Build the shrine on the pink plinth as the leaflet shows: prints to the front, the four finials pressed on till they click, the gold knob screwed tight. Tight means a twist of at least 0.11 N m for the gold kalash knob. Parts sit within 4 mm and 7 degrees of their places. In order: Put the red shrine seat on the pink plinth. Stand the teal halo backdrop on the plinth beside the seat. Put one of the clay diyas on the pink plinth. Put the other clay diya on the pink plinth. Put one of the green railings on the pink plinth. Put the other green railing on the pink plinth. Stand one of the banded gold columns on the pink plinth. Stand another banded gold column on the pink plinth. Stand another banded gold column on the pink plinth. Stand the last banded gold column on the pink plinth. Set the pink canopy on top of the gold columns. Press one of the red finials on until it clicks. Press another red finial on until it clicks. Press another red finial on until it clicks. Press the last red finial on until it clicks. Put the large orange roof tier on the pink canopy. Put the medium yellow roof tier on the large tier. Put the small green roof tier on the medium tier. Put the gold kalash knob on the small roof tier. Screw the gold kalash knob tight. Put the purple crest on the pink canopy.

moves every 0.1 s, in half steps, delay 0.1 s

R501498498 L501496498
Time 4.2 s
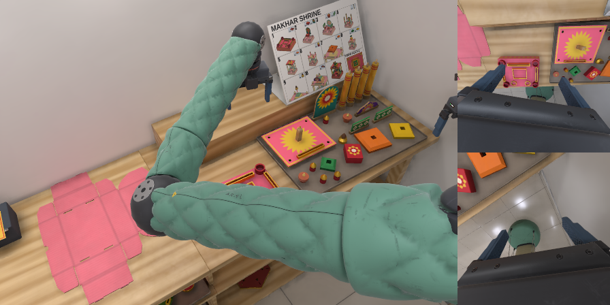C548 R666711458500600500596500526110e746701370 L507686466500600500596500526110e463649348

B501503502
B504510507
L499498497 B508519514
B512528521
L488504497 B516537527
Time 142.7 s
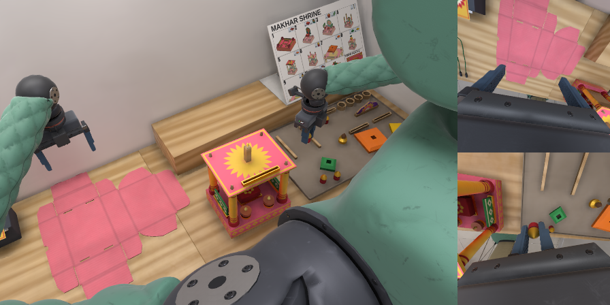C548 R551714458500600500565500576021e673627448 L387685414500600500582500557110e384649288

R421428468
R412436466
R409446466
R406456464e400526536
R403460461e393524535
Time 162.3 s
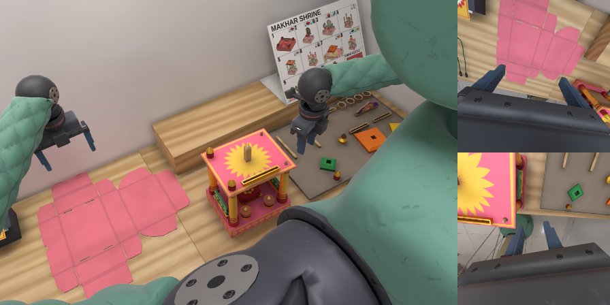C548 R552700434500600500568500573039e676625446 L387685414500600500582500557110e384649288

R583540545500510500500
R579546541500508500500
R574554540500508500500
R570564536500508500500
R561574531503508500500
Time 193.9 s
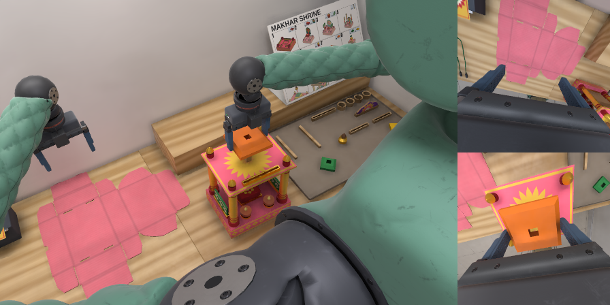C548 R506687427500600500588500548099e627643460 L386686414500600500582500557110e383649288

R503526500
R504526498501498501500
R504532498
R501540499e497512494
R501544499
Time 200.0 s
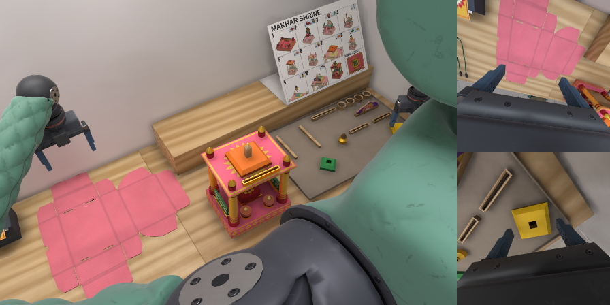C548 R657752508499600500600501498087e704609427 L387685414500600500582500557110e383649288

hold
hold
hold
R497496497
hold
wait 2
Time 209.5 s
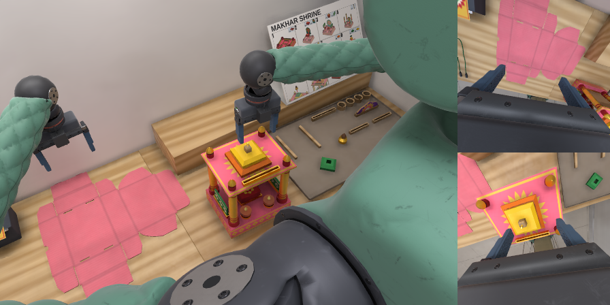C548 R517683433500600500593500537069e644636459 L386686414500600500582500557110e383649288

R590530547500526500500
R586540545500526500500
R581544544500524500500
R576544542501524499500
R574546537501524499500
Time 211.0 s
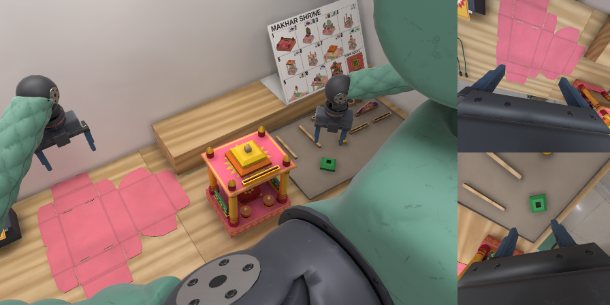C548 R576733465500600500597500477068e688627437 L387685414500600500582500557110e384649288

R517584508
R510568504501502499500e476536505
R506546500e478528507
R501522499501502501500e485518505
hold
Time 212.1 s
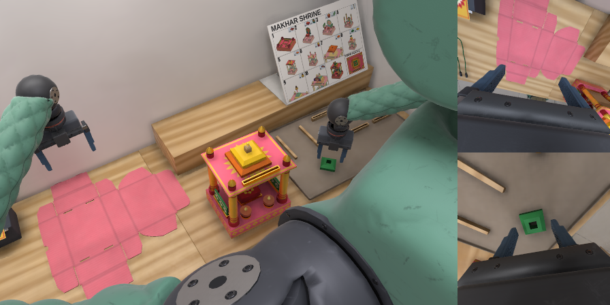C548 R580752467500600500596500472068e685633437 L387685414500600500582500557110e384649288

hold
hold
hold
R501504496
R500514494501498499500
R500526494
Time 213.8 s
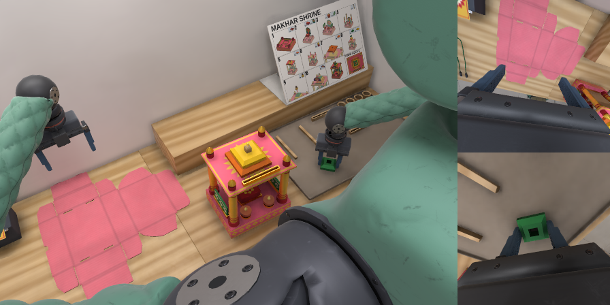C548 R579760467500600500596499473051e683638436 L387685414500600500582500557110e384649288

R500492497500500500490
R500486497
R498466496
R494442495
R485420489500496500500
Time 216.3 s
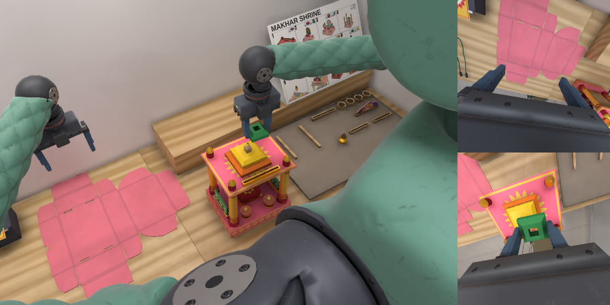C548 R508681429501600501589499546051e629639462 L386686414500600500582500557110e384649288

R482518487499494501500
R498512496500498503500
R506502500
hold
hold
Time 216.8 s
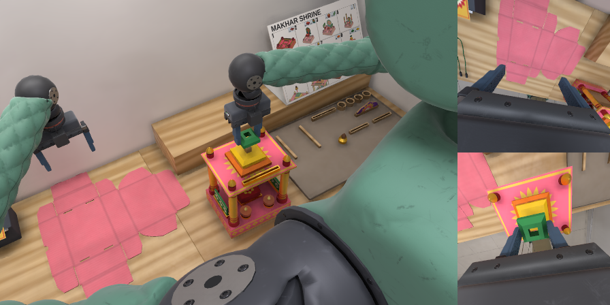C548 R506683427500600501588500548051e626641461 L386685414500600500582500557110e383649288

hold
hold
hold
R504498498
hold
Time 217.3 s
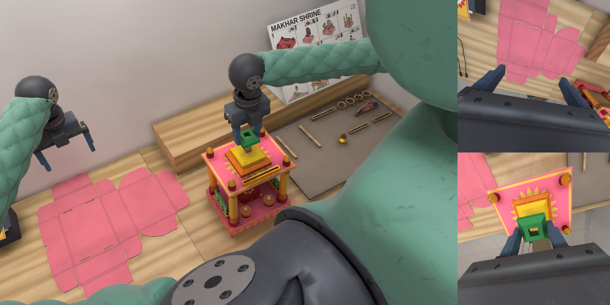C548 R506684427500600501588500548051e627641461 L386686414500600500582500557110e383649288

hold
hold
R503510500499500499500
R503520500
R501526499
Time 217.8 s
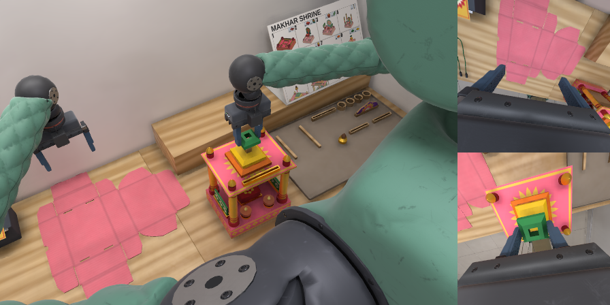C548 R506686427501600500588500548051e627642461 L386686414500600500582500557110e383649288

R501528499
R504526498
R504524498
R504522498
R501518499
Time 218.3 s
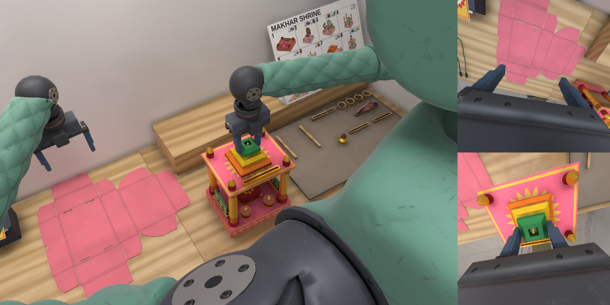C548 R506694427501600500588500548051e628645459 L386686414500600500582500557110e383649288

R501510499
hold
hold
R503500500500500500514
hold
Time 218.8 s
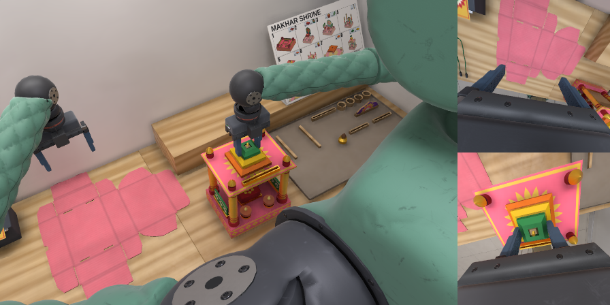C548 R506695427500600500588499548052e628645459 L386686414500600500582500557110e384649288

hold
hold
hold
R503490497
R503484497
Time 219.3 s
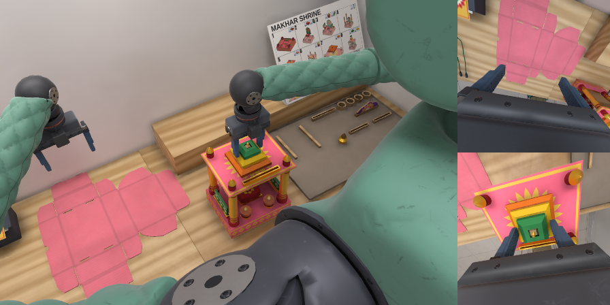C548 R506695427501600500588499548065e628645459 L386686414500600500582500557110e383649288

R501472499
R504460501500498500500
R520446513500494500500e511466512
R541442526500488500483
R563466544500480500500
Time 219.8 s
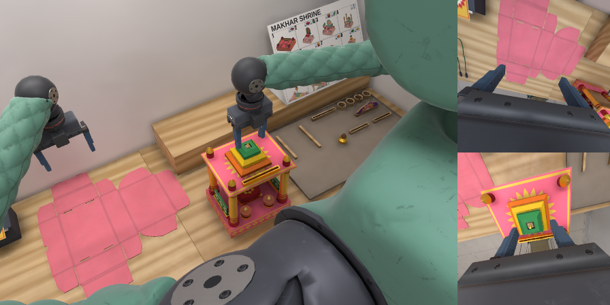C548 R508685429501600500586499550065e629641461 L386686414500600500582500557110e384649288

R578502554500474500500
R582528558499472499500
R581540557500472500500
R578548557500474500500
R575548554500478500500
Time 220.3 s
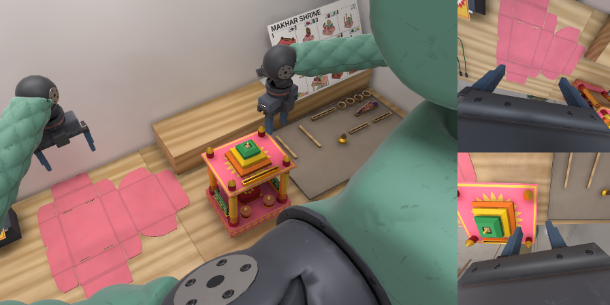C548 R530691446500600500570500571048e656631456 L387685414500600500582500557110e384649288

R575550554500478500500e564478477
R575548554500476500500e557476479
R576548553500476500500e553480478
R575548552501476501500e544484478
R573548553501474501500e540484480
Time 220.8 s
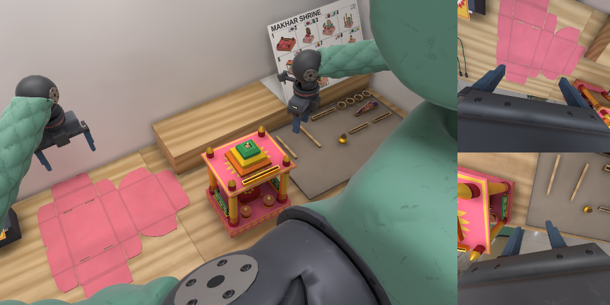C548 R551705461500600500552500585048e675624448 L387685414500600500582500557110e383649288

R575550554501474499500e532486483
R572548552501476499500
R572546552500478500500
R573546550500478500500
R576548553500478500500
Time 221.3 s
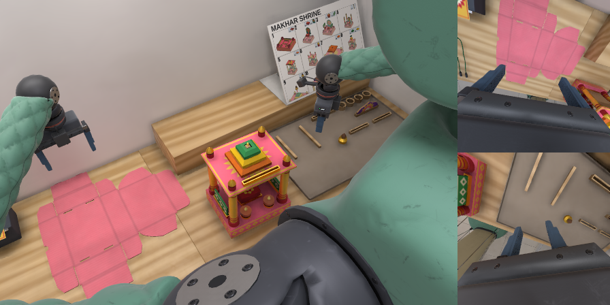C548 R572719476500600500531500595048e685619442 L387685414500600500582500557110e384649288

R570546550501476501500
R572548552503474500500
R570552550501474499500
R567552548500476500500
R557556541501482501500
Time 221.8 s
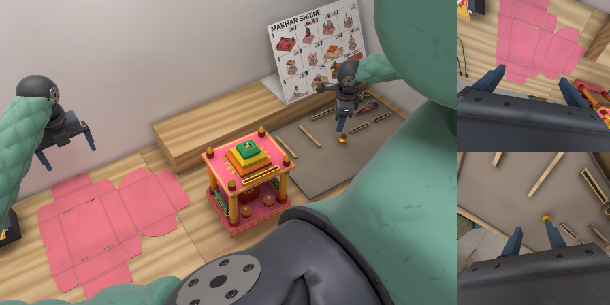C548 R591734491500600499508501600048e690618439 L387685414500600500582500557110e384649288

R547556532503486500500e485518508
R529544518501490499500
R512528508
R503512500
hold
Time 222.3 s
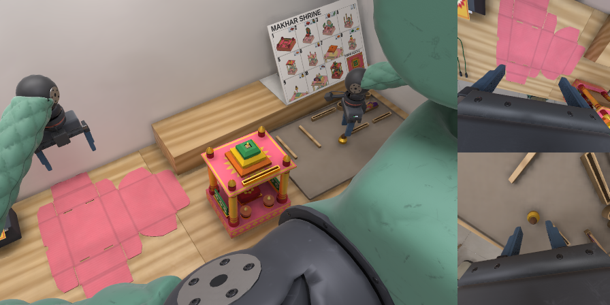C548 R598745496500600500501500600048e688620439 L387685414500600500582500557110e383649288

hold
hold
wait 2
R497496497
hold
R498496496
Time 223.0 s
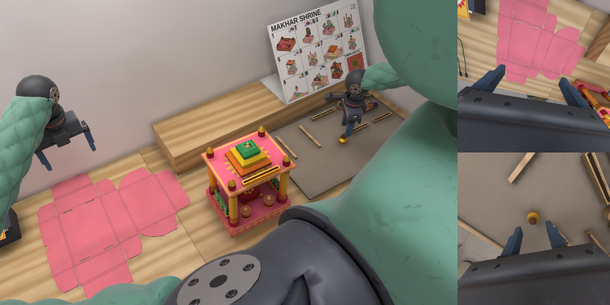C548 R598745496500600500501500600048e688620439 L387685414500600500582500557110e383649288

hold
hold
hold
R498504496
R497516497501498501500
R497534497
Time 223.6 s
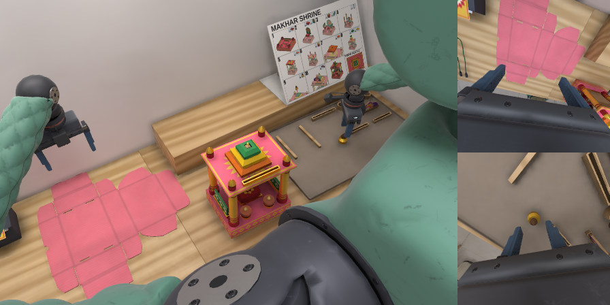C548 R597747496500600500500500600048e688621439 L387685414500600500582500557110e383649288

R500548497500500500500
R500546497
R499538499
R501524499
R501514496
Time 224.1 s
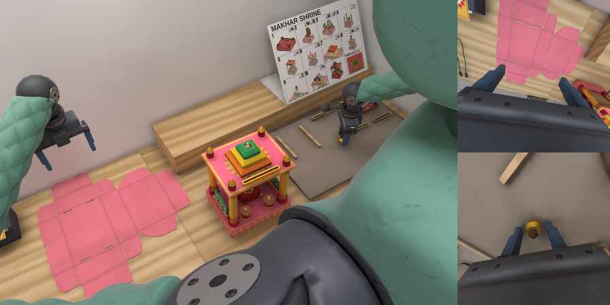C548 R597759496500600500500500600048e684628440 L387685414500600500582500557110e383649288

hold
hold
R499496499500500500460
R499496499500500500460
R499496499500500500460
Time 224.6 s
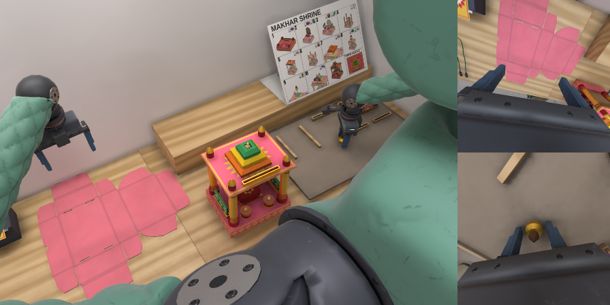C548 R597760496500600500500500600033e683628440 L387685414500600500582500557110e383649288

R500496497500500500467
hold
R500492497
R500484497
R493464493501496501500
R484444485500490500500
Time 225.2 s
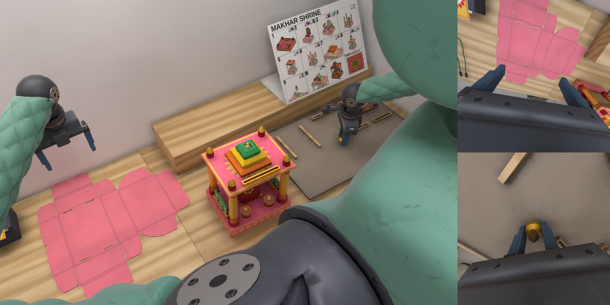C548 R597758496500600500500500600031e684628440 L387685414500600500582500557110e383649288

R470430473500478500500
R456428463500468500500e493484510
R451440461500462500500e488488513
R454452464499462499500
R449452461500462500500
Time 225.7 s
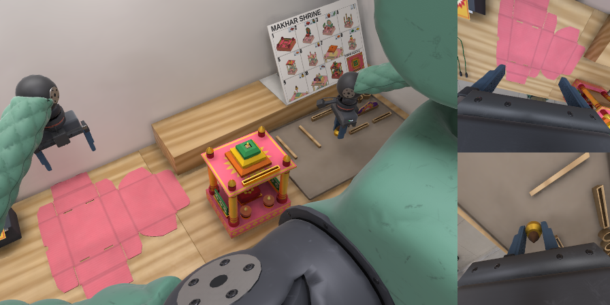C548 R587741488500600500474499596031e686621441 L387685414500600500582500557110e384649288

R443450456500462500500
R438446452500462500500
R441448452500464500500
R441448452500462500500
R444450455500462500500
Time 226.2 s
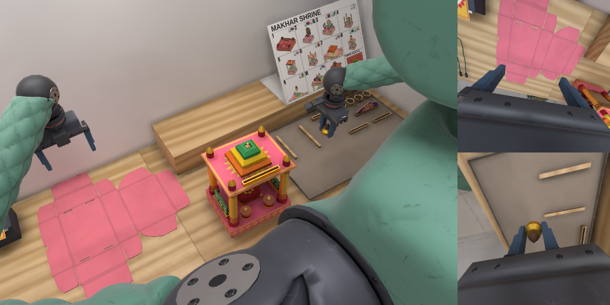C548 R572728476500600500442499581031e683621444 L387685414500600500582500557110e384649288

R445452456500462500500
R444450457500462500500e460504526
R444452457499462499500
R445452456499462499500
R444452455499460501500
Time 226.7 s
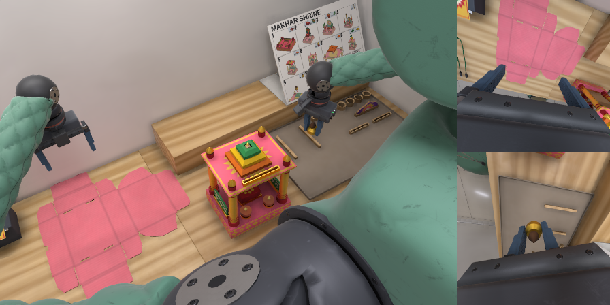C548 R557716465500600500417500555031e675621449 L387685414500600500582500557110e384649288

R444450455500460500500
R445450453500462500500
R445452456500462500500
R447454457500462500500
R443450456500462500500
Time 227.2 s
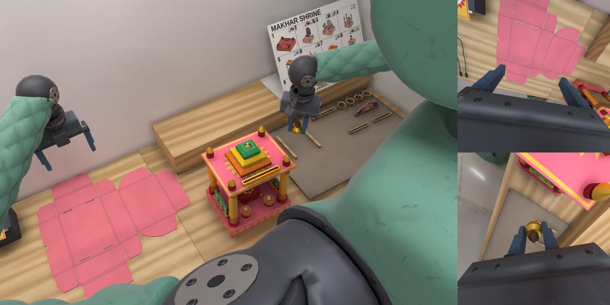C548 R543704455500600500403500525031e667622453 L387685414500600500582500557110e384649288

R445452456500462500500e438502530
R445452456500462500500e434496532
R440446451500462500500e426502531
R435442449500462500500e419504529
R444452457500464500500e428500526
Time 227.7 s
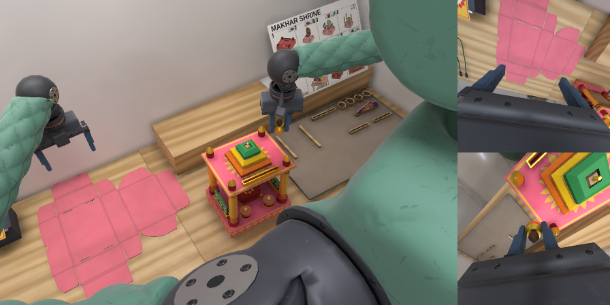C548 R525690442500600500401500485031e648622462 L386685414500600500582500557110e384649288

R454460461500462500500
R454462461500462500500
R450464460499464501500
R450472460497464500500
R459486465500468500500
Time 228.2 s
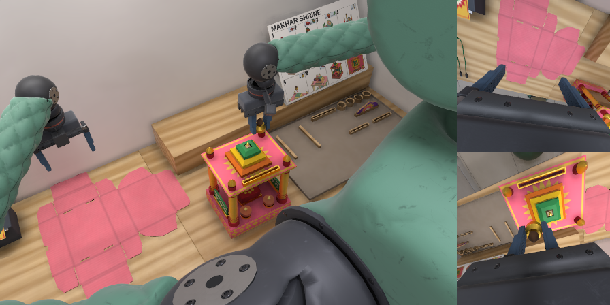C548 R511680432500600500413500452031e631621467 L386685414500600500582500557110e383649288

R470500476500478500500
R485512487500488500500
R497510494
R503502497
hold
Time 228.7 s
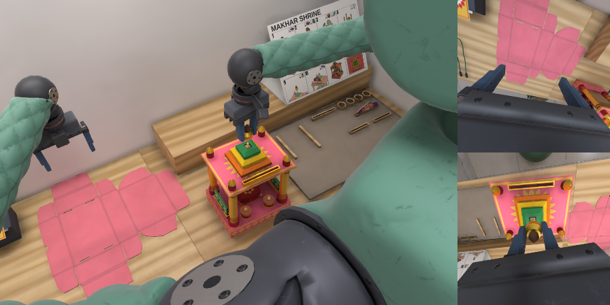C548 R505681427500600499421500439031e625623468 L386686414500600500582500557110e383649288

hold
hold
hold
R503498500
R506498500
hold
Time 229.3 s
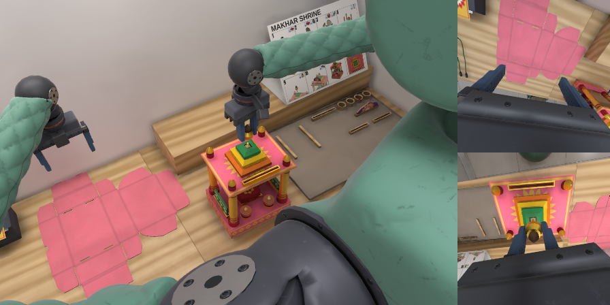C548 R506681427500600499421500439031e625623468 L386686414500600500582500557110e383649288

hold
hold
R501508499
R501518499501500501500
R501524499
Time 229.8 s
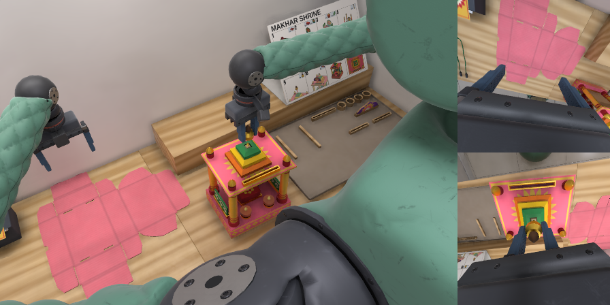C548 R506683427500600500421500439031e626624467 L386686414500600500582500557110e383649288

R501526499
R503522497
R504514498500504500500
R503506500500516500500
R501502499500534500500
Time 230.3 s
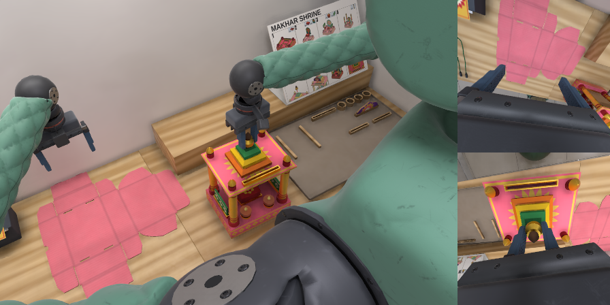C548 R506688427500600500418500443031e626627467 L386686414500600500582500557110e383649288

R501502499500566500500
R503502500500596500500e498524493
R503502500500610500500
R501502499500612500500
R503502497500612500500
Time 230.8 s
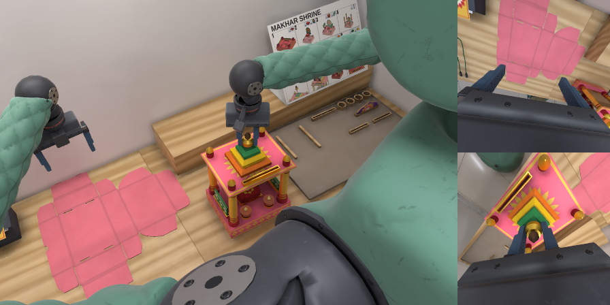C548 R506688427500600500403500523031e626633464 L386686414500600500582500557110e383649288

R503502497500612500500
R501502499500610500500
R501502499500612500500e495532487
R501502499500612500500
R503502500500614500500
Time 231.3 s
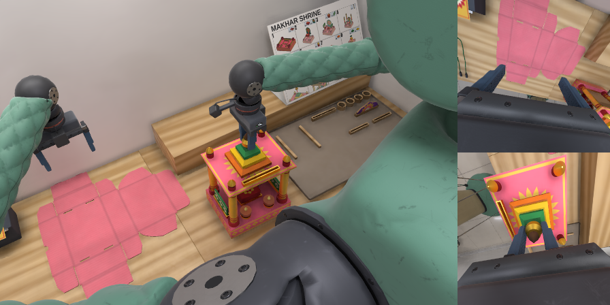C548 R506688427500600500471500596031e627641461 L386686414500600500582500557110e384649288

R501502499500612500500
R501502499500610500500
R503502500500612500500
R504502498500612500500e494536483
R503502497500614500500
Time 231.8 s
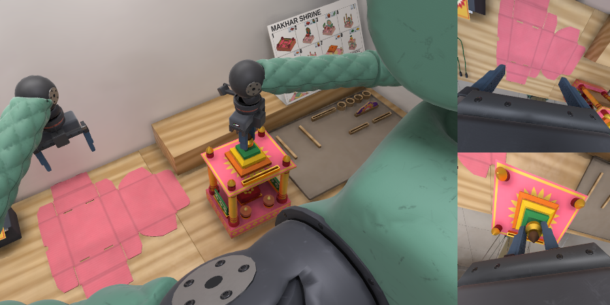C548 R506688427500600500568500573031e627651456 L386686414500600500582500557110e384649288

R501502499500612500500
R501502499500612500500
R503502500500612500500
R504502498500612500500
R503502497500608500500e487538475
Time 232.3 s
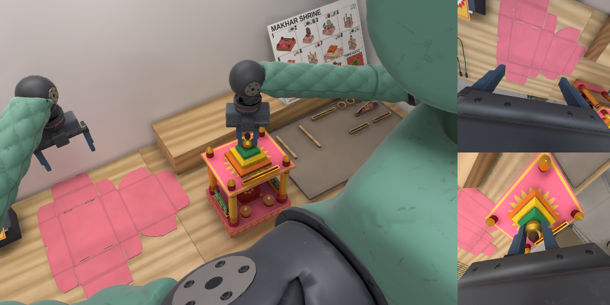C548 R506688427500600500598500479031e626663449 L386686414500600500582500557110e383649288

R501502499500590500500e493506496
R503502500500566500500e497478516
R503502500500536500500
hold
hold
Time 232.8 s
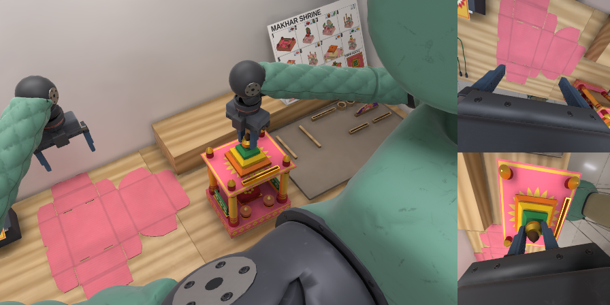C548 R506689427500600500575500434031e627662450 L386686414500600500582500557110e383649288

hold
R504500498
R504498498500500500515
R503498500500500500510
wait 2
R503496497
hold
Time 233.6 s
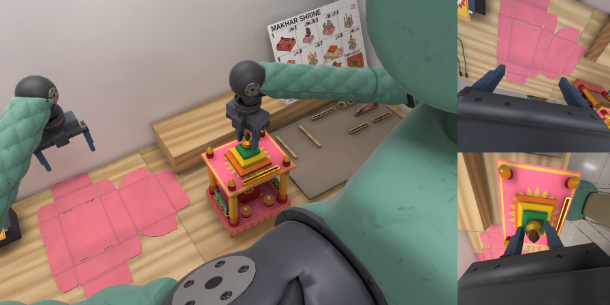C548 R506689427500600500575500434041e626662450 L386686414500600500582500557110e383649288

R503496500500498500500
R503498500500486500500e496484510
R501498499500468500500e498460526
R503498500500446500500e499444534
R503498500500430500500
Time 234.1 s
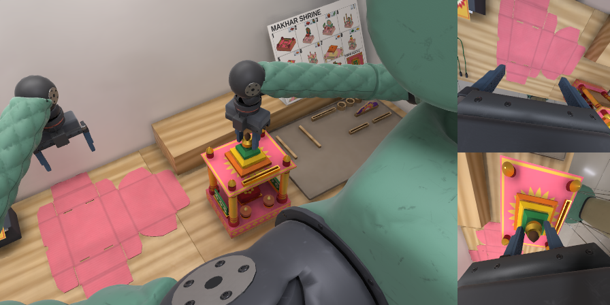C548 R505688427500600500586500448041e627655454 L386686414500600500582500557110e383649288

R503496500499420501500
R503496497499408501500e497466519
R503498497500400500500
R503498500500396500500
R503498500500394500500
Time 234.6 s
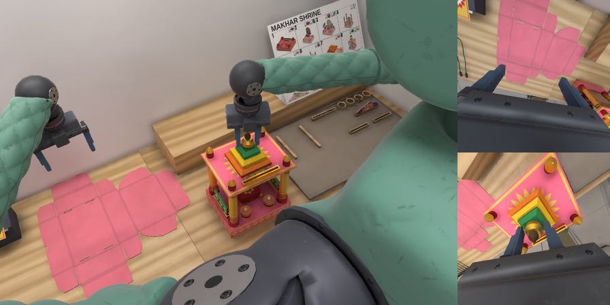C548 R506689427500600500596500529041e627645459 L386686414500600500582500557110e383649288

R503496497500396500500
R503496497500396500500e488466516
R503498500500396500500
R503498500500396500500
R501496499500396500500
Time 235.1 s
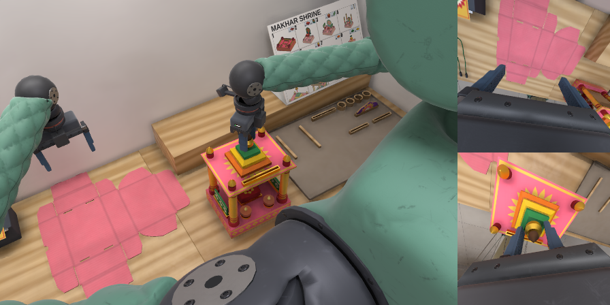C548 R506689427500600500528500596041e627637463 L386686414500600500582500557110e383649288

R501496499500396500500e488470513
R503498500500396500500
R503498500500394500500
R503498497500398500500
R503496497500398500500e490488505
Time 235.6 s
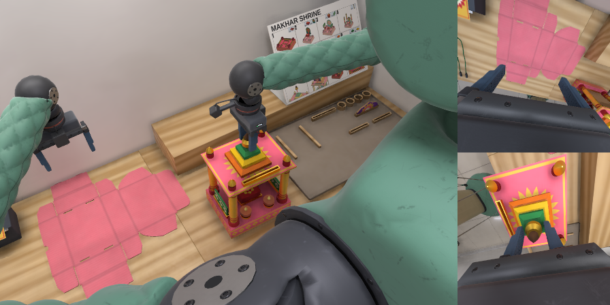C548 R506689427500600500443500582041e626631465 L386686414500600500582500557110e383649288

R503498497500396500500
R503498500500394500500
R503498500500394500500
R501496499500394500500
R501496499500396500500
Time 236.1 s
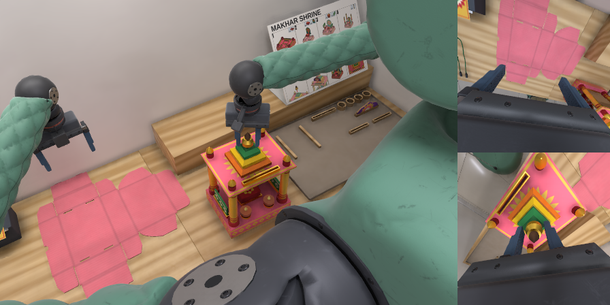C548 R506689427500600500401500488041e625624467 L386686414500600500582500557110e383649288

R501498499500402500500
R503498500500420500500
R504496498499444501500e493484505
R503498497499472501500
hold
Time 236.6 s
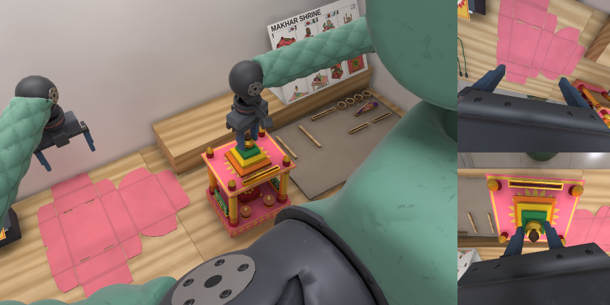C548 R506688427500600500434500425041e624619469 L386686414500600500582500557110e383649288

hold
R503498500500500500460
hold
hold
hold
R501496499501502501500
